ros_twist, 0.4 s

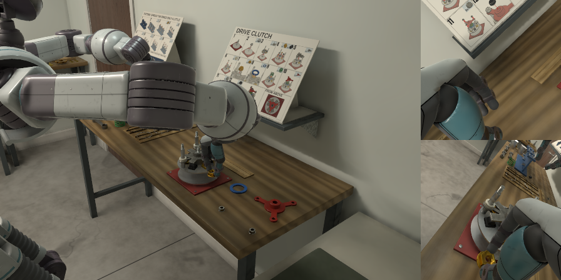R 572 -348 102, 0 0 -100, 3 100 0, 10, tips 21 37 153, 23 79 155, 9 54 83. L 639 50 205, -2 2 -100, -97 25 3, 29, tips 21 -33 153, 33 -82 155, 9 -82 155. Base. Camera -63 -1185 702, 54 73 -42, 80 -60 0

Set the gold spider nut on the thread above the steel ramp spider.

right_twist: {linear: {x: 0.042, y: 0.160, z: 0.123}, angular: {x: 0.00, y: -0.02, z: 0.26}}
right_gripper: {position: 0.000}
right_thumb: {thumb_x: 0.000, thumb_y: 0.000, thumb_z: 0.000}
right_index: {index_x: 0.000, index_y: 0.000, index_z: 0.000}
right_middle: {middle_x: 0.000, middle_y: 0.003, middle_z: -0.005}
left_twist: {linear: {x: 0.000, y: 0.000, z: 0.000}, angular: {x: 0.00, y: 0.00, z: 0.00}}
left_gripper: {position: 0.029}
left_thumb: {thumb_x: 0.000, thumb_y: 0.000, thumb_z: 0.000}
left_index: {index_x: 0.000, index_y: 0.000, index_z: 0.000}
left_middle: {middle_x: 0.000, middle_y: 0.000, middle_z: 0.000}
cmd_vel: {linear: {x: 0.000, y: 0.000}, angular: {z: 0.000}}
